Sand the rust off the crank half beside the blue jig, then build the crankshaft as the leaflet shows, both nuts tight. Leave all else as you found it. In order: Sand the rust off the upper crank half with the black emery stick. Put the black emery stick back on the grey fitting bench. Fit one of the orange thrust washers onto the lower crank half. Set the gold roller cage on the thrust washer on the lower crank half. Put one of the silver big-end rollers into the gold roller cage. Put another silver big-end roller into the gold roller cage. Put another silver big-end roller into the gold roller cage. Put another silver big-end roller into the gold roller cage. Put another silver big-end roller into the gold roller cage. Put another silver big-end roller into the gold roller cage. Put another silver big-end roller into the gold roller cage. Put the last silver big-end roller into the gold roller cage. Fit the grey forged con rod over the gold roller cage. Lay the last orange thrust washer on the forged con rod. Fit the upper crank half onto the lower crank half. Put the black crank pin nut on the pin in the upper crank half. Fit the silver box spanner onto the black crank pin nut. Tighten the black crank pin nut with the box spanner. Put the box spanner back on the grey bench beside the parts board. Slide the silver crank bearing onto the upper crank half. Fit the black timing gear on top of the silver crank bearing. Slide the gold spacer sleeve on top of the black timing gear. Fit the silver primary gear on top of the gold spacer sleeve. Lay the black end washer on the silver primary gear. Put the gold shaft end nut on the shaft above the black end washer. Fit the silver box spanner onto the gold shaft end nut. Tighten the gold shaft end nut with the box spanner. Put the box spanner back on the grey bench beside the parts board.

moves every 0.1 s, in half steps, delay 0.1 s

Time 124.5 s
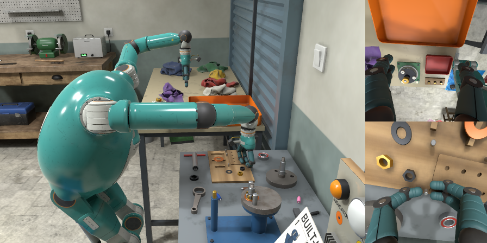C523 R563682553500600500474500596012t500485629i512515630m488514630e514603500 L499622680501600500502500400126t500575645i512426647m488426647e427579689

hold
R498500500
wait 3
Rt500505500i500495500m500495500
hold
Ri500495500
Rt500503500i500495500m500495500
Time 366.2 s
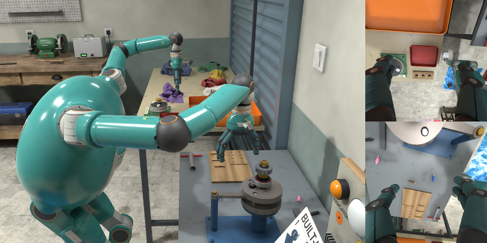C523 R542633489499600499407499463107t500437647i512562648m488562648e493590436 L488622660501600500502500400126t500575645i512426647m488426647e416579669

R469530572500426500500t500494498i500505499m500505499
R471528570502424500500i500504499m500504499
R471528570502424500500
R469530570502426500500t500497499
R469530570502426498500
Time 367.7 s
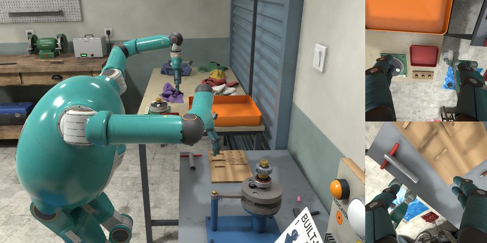C523 R516657550500600500582500443108t500437645i512562647m488562647e503604477 L488622660501600500502500400126t500575645i512426647m488426647e416579669

R456532603502430498500
R459524589502446498500
R471514566502464500500
R485508535500480500500
R493504512
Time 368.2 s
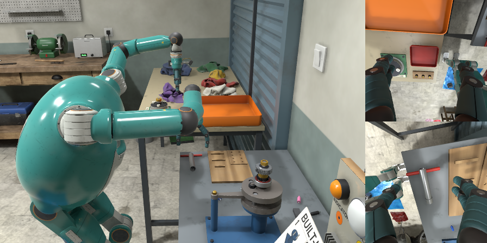C523 R506664574499600500600501494108t500437645i512562647m488562647e499607499 L488622660501600500502500400126t500575645i512426647m488426647e416579669

hold
hold
R500518500
R498538500500502500500
R498552500
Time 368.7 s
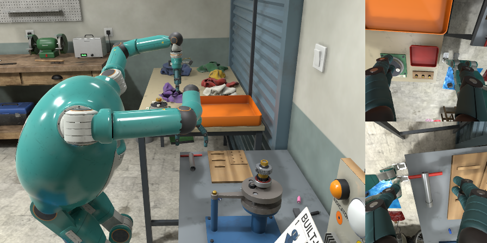C523 R505666575500600500600500498108t500437645i512562647m488562647e498608501 L488622660501600500502500400126t500575645i512426647m488426647e416579669

R498552500502502500500
R498544500502502500500
R500532500
R500522500
R500516500
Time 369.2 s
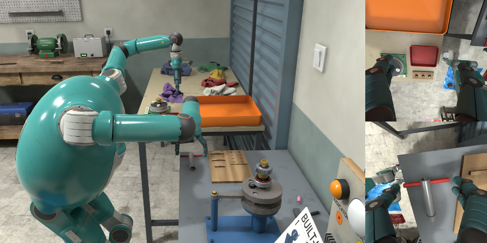C523 R505678575500600501600500496108t500437645i512562647m488562647e498614501 L488622660501600500502500400126t500575645i512426647m488426647e416579669

R500508500
hold
hold
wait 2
R498500500
hold
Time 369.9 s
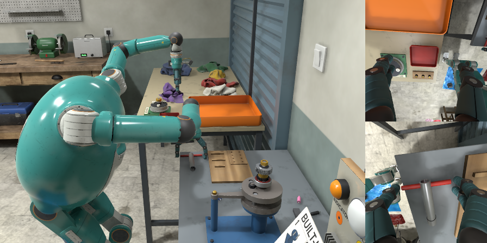C523 R505680575500600501600500496108t500437645i512562647m488562647e497615501 L488622660501600500502500400126t500575645i512426647m488426647e416579669

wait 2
Rt500510500i500492500m500492500
Rt500514500i500489500m500489500
Ri500489500m500489500
Rt500497500i500501500m500489500
Rt500497500i500497500m500499500
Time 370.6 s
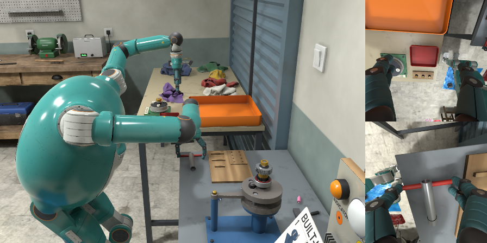C523 R504680575500600501600500496093t500445645i512557646m488553647e497615501 L488622660501600500502500400126t500575645i512426647m488426647e416579669

Rt500504501i500492501m500497500
Rt500513501i500487501m500494500
Rt500515501i500487501m500491500
Rt500517500i500482500m500489500
Rt500517500i500480500m500491500
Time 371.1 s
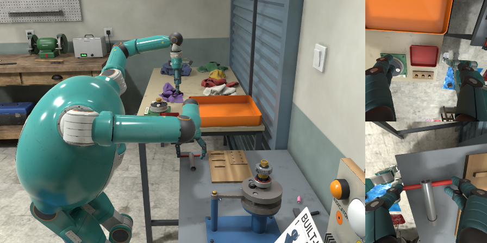C523 R504680575500600501600500496088t500445646i512556647m488544647e497615501 L488622660501600500502500400126t500575645i512426647m488426647e416579669

Rt500517499i500479500m500493499
Ri500478500
Ri500477500
R500498500
R500494500
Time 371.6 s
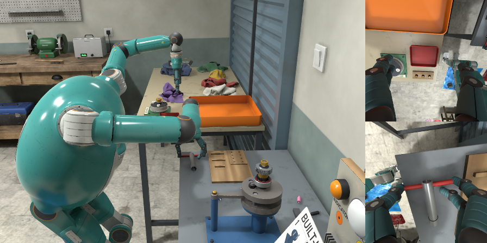C523 R504680575500600501600500496082t500447645i512558646m488535646e497615501 L488622660501600500502500400126t500575645i512426647m488426647e416579669

R500488498
R500480498
R500470494498500500500
R501458490494500500500
R501448484490500499500
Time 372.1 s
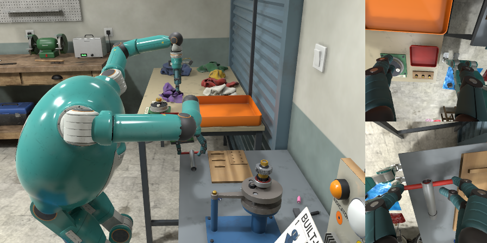C523 R504675574500600500600500496082t500447645i512558646m488535646e498613500 L488622660501600500502500400126t500575645i512426647m488426647e416579669

R502440476486500499500
R503440466482500499500
R503442460478500500500
R503448454478500500500e502452498
R504456450480500499500e503444488
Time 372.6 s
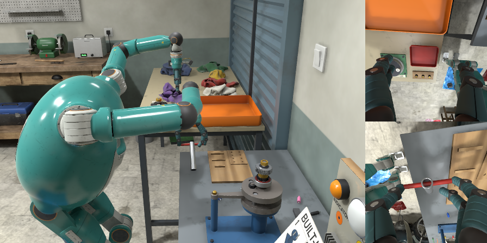C523 R505660566500599484600499496082t500447645i512558646m488535646e499603500 L488622660501600500502500400126t500575645i512426647m488426647e416579669

R504460450488500499500e508456475
R504462452500500500500e514474453
R506460452514504501500e518486425
R510452453526508502500e515484401
R516450447530516502500
